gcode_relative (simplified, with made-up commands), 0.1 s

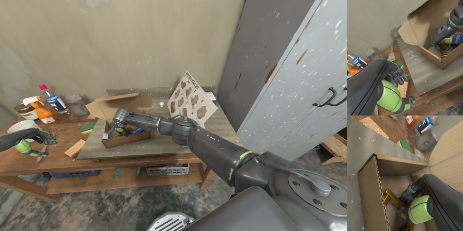R 638 75 102, 11 -14 -98, 79 61 0, 7, tips 16 33 124, 22 56 126, 4 55 125, -13 50 121, -27 52 109. L 529 322 253, 2 -19 -98, -94 34 -8, 34, tips 15 -22 124, 21 -71 126, 4 -71 125, -13 -72 121, -28 -74 110. Base. Head -24 43. Camera 100 -31 662, 67 -30 -68, -41 -91 0

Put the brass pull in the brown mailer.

T1 G91 G1 X0.0 Y0.0 Z0.0 A0.0 B0.0 C0.0 S0.0
T1 M100 (thumb) 0.0 -7.1 1.0
T1 M100 (index) 0.6 4.1 1.0
T1 M100 (middle) -0.1 3.0 0.9
T1 M100 (ring) -0.5 2.3 0.7
T1 M100 (little) 0.1 1.1 0.0
T2 G91 G1 X0.0 Y0.0 Z0.0 A0.0 B0.0 C0.0 S33.4
